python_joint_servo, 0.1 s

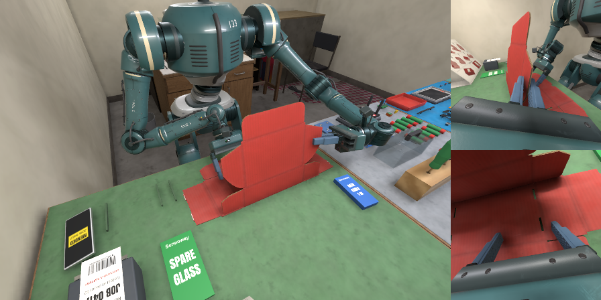R joints 16 22 -66 125 -15 -93 65, 361 -45 820, 67 2 -74, 3 -100 0, 100. L joints 40 35 -35 61 135 -101 -111, 462 178 949, -32 -95 -2, -90 31 -30, 11. Torso joints 399. Base. Camera 797 -278 1330, -70 32 -64, 42 91 -1
right.servo_j([0.273, 0.376, -1.156, 2.175, -0.270, -1.630, 1.128])
right.gripper.move(0.100)
left.servo_j([0.701, 0.617, -0.612, 1.063, 2.360, -1.762, -1.938])
left.gripper.move(0.011)
torso.move(0.399)
base.move(0.000, 0.000, 0.000)

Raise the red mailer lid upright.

right.servo_j([0.271, 0.374, -1.151, 2.159, -0.256, -1.624, 1.132])
left.servo_j([0.674, 0.643, -0.613, 1.071, 2.443, -1.610, -1.753])
left.gripper.move(0.025)
torso.move(0.398)
